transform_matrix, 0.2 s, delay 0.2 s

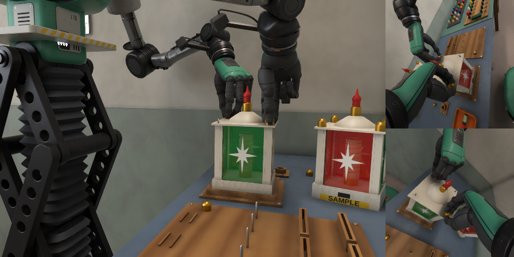R 476 25 974, 0 -1 -100, -2 100 -1, 11, tips 14 34 124, 24 59 125, 6 60 125, -9 40 61, -21 39 55. L 371 130 971, 1 1 -100, -64 77 1, 9, tips 16 -34 124, 24 -58 125, 6 -58 125, -10 -40 61, -21 -40 55. Base. Camera 523 -604 1028, -31 94 -13, 95 31 0
right matrix: -1.000 -0.025 0.004 0.476 -0.025 1.000 -0.011 0.025 -0.003 -0.012 -1.000 0.974; gripper: 0.011; thumb: 0.014 0.034 0.124; index: 0.024 0.059 0.125; middle: 0.006 0.060 0.125; ring: -0.009 0.040 0.061; little: -0.021 0.039 0.055
left matrix: -0.768 -0.640 0.007 0.371 -0.640 0.768 0.015 0.130 -0.015 0.007 -1.000 0.971; gripper: 0.009; thumb: 0.016 -0.034 0.124; index: 0.024 -0.058 0.125; middle: 0.006 -0.058 0.125; ring: -0.010 -0.040 0.061; little: -0.021 -0.040 0.055
base: 0.000 0.000 0.000

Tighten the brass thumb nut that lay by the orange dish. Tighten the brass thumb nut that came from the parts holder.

right matrix: -0.665 0.747 -0.002 0.476 0.747 0.665 0.002 0.026 0.003 0.000 -1.000 0.975; gripper: 0.000; thumb: 0.016 0.047 0.120; index: 0.023 0.053 0.123; middle: 0.006 0.055 0.123; ring: -0.010 0.041 0.058; little: -0.021 0.040 0.053
left matrix: -0.983 0.181 0.004 0.371 0.181 0.983 0.007 0.129 -0.003 0.008 -1.000 0.973; gripper: 0.000; thumb: 0.015 -0.045 0.120; index: 0.023 -0.053 0.123; middle: 0.006 -0.054 0.123; ring: -0.010 -0.041 0.057; little: -0.021 -0.041 0.052
